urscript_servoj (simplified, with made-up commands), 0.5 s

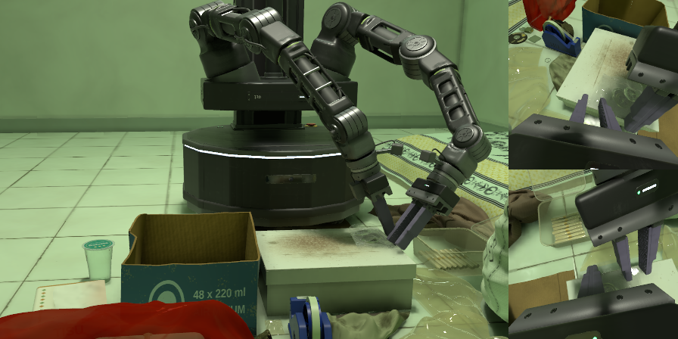R joints -18 96 2 48 2 35 106, 566 176 117, 1 41 -91, 100 -1 0, 0. L joints 33 93 33 39 -16 53 -109, 647 164 119, 14 -63 -76, -99 -13 -7, 25. Torso joints 43. Camera 1707 -281 511, -97 12 -21, 12 99 1
right: servoj([-0.3059, 1.6701, 0.0436, 0.8300, 0.0378, 0.6136, 1.8510])
right: rq_move(255)
left: servoj([0.5793, 1.6149, 0.5771, 0.6890, -0.2713, 0.9287, -1.8968])
left: rq_move(197)
set_torso([0.043])

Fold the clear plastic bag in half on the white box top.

right: servoj([-0.2889, 1.5477, 0.0638, 0.9796, 0.0488, 0.5781, 1.8290])
right: rq_move(162)
left: servoj([0.5792, 1.6157, 0.5759, 0.6896, -0.2731, 0.9243, -1.8976])
